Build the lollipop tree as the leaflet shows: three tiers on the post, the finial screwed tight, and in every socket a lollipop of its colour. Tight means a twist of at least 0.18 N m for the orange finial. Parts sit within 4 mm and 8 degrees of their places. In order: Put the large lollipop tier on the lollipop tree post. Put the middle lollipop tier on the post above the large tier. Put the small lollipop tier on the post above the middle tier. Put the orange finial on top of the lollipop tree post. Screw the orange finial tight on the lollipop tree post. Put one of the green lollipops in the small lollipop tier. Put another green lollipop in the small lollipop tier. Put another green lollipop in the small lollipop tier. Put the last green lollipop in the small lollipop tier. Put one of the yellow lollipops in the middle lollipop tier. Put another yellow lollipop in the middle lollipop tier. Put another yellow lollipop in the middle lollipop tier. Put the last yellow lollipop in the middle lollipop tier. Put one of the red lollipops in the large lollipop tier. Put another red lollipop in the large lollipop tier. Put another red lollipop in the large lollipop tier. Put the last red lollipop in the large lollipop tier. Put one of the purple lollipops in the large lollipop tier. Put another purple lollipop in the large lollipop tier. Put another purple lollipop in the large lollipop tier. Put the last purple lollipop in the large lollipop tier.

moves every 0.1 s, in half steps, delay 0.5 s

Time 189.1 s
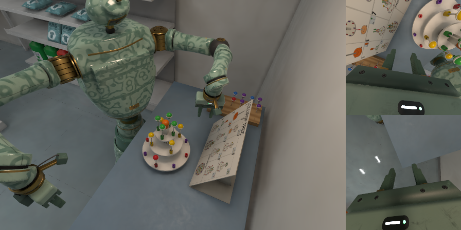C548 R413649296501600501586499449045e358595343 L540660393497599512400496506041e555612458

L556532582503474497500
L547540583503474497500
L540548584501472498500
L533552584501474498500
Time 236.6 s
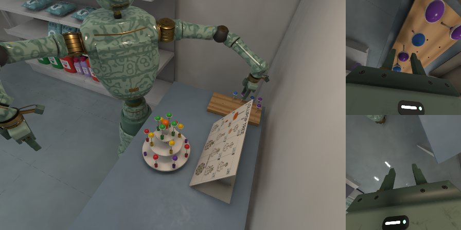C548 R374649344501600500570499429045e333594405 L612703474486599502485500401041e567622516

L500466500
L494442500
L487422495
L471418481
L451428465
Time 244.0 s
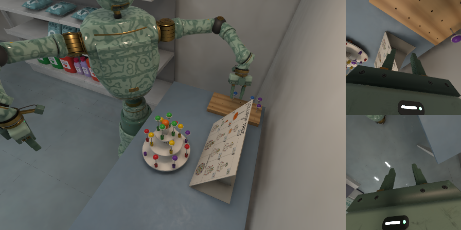C548 R374649345501600500570499429045e333594405 L591681446497593463600501493041e565617532

L566526511495476496500
L535526498497488497500
L512522491
hold
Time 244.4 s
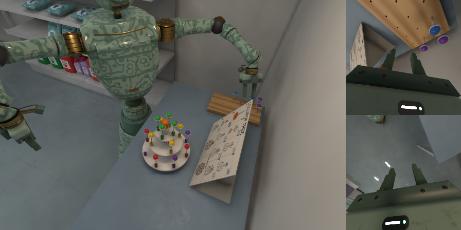C548 R374649344501600500570499429045e333594405 L610685453506591459599501517041e565617532

L501502498
hold
hold
L502508494
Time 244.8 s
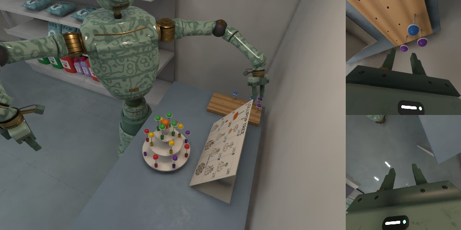C548 R374649344501600500570499429045e333594405 L627691456517588456593500536041e566619526

L507520488
L511536481
L513544477500498500500
L507538479
L505524487
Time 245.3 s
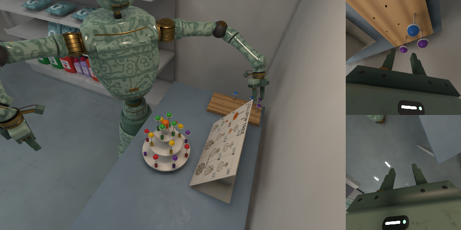C548 R374649344501600500570499429045e333594405 L627693455517588456593500536041e566619524

L501510496
hold
hold
L502498501500500500482
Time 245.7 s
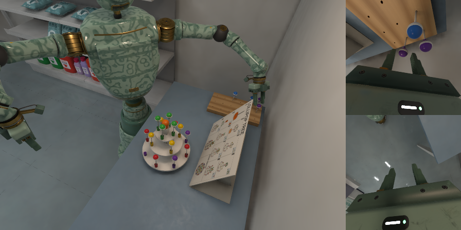C548 R374649344501600500570499429045e333594405 L630700451517588456593500536041e567623516

hold
hold
L497500501
L497498501
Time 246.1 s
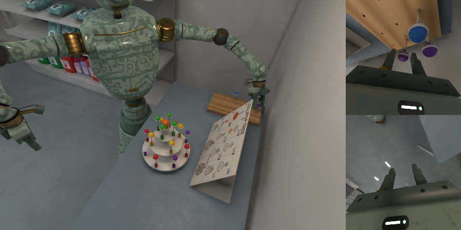C548 R374649344501600500570499429045e333594405 L630703450517588456593500537041e567625513

L500486500
L500468500
L496442499
L491424495
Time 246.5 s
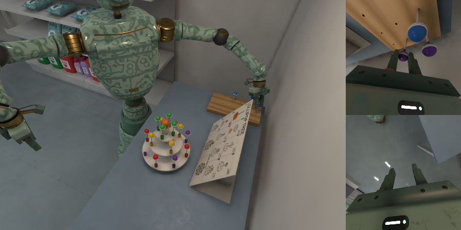C548 R374649344501600500570499429045e333594405 L630703450517588457593500537026e567625513

L479424486
L461434478500502500500
L435444473
L415452471
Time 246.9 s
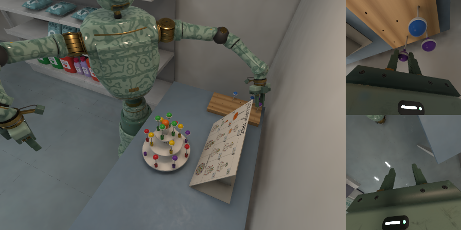C548 R374649344501600500570499429045e333594405 L630699450517588457593500537026e567624514

L403460474
L398470476
L396474475
L396478475501502504500
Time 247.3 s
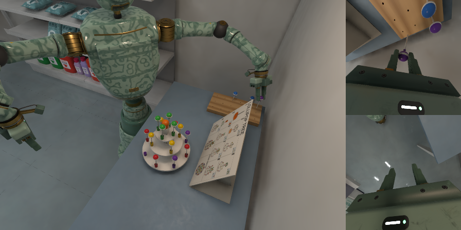C548 R374649344501600500570499429045e333594405 L624683446517588456593500537026e567618521

L397478474
L396478471
L397476467
L400476466499502504500
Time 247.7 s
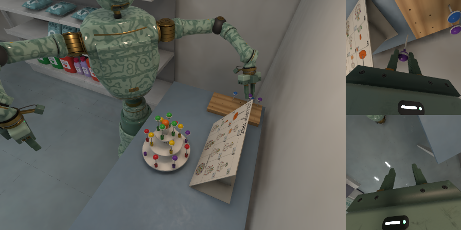C548 R374649345501600500570499429045e333594405 L603675440518588456593500537026e565616530

L401476462e510490459
L401476462e512486449
L402474460501502503500e510486442
L403476461e508484435
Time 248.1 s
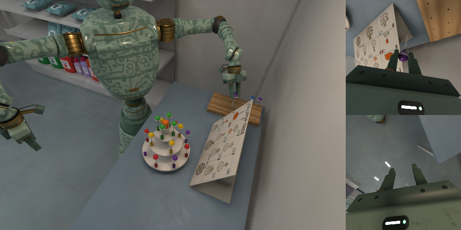C548 R374649345501600500570499429045e333594405 L581670433517588456593501536026e565616531

L403476463499502504500
L402480465
L399486468
L396492469499502502500
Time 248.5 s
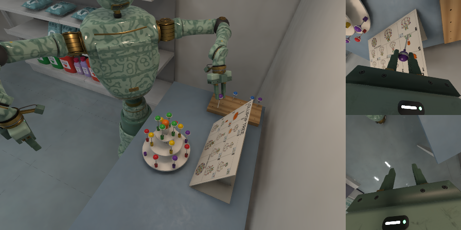C548 R374649345501600500570499429045e333593405 L559664425515588455593502536026e567614522

L395500473499502504500
L397510480e478482413
L398522489499502504500e468484412
L399528491e463492412
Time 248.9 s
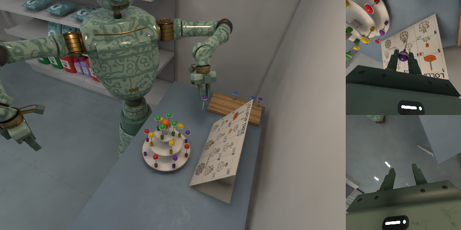C548 R374649345501600500570499429045e333594405 L538659416514588454594504535026e567610507

L401536492e460506411
L405544493501502504500e454516415
L413554494
L426560493
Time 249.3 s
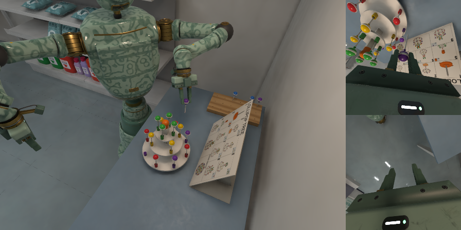C548 R374649344501600500570499429045e333594405 L515661411512588453594505535026e563607487

L453568494
L479572494499500502500
L494558498
L502540501
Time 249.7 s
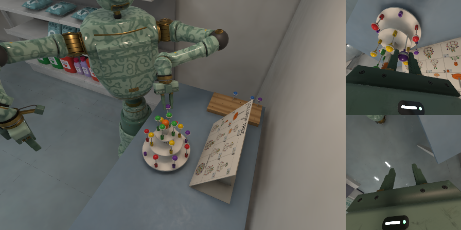C548 R374649344501600500570499429045e333594405 L493670409510588453594507534026e554607467

L502520501
hold
L501500503
hold
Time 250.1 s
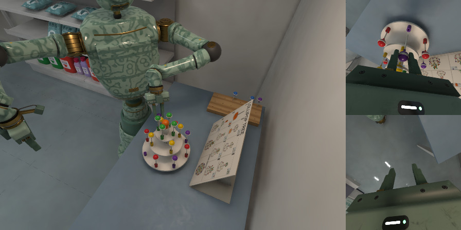C548 R374649344501600500570499429045e333594405 L484685407510588453594507533026e546616456

hold
hold
L499504496497500501500
L501510492
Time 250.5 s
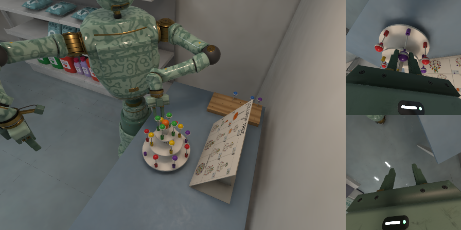C548 R374649344501600500570499429045e333594405 L484688407509588453594508533026e545620456

L502514494
L501516498
L499518502
L499518502
L499518502
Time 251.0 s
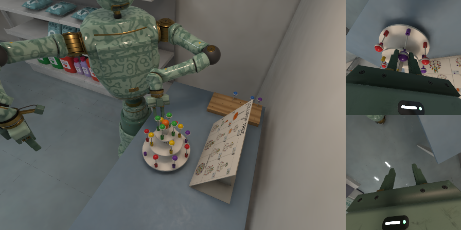C548 R374649344501600500570499429045e333594405 L484689407509587452594508533026e546621456

L500514500
L500508500
hold
L499500502
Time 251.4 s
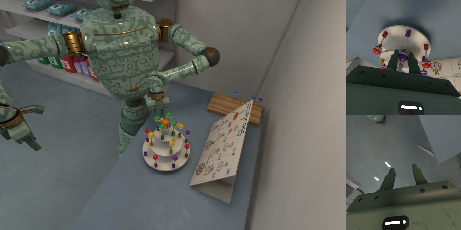C548 R374649344501600500570499429045e333594405 L484693406509587452594509533026e545624456

hold
L500500500500500500515
hold
hold
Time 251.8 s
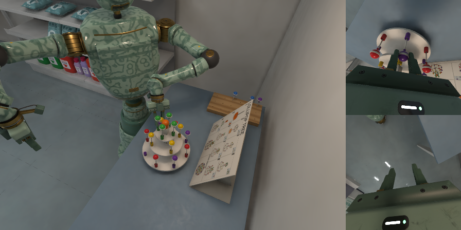C548 R374649344501600500570499429045e333594405 L484696406509587452594509533026e545626456

hold
L499496502
L498484510
L498472516
L498468518
